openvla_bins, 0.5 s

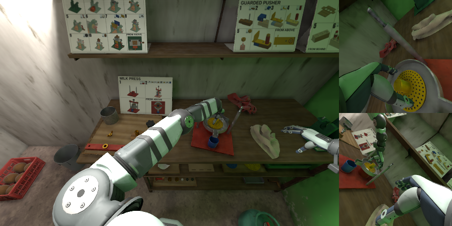R 542 123 547, -14 39 91, -31 -89 33, 81, tips 13 -10 103, 18 89 104, 3 90 105, -11 90 102. L 308 41 791, 1 72 70, -71 50 -51, 75, tips 13 3 104, 20 -81 107, 5 -86 105, -8 -34 55. Base. Head 37 44. Camera 711, 0 -72 -69

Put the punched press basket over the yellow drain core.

128 128 128 128 128 128 255 128 128 128 128 128 128 128 128 128 128 128 128 102 123 98 128 120 121 198 128 125 128 127 131 128 128 132 128 128 128 128 128 128 128 128 128
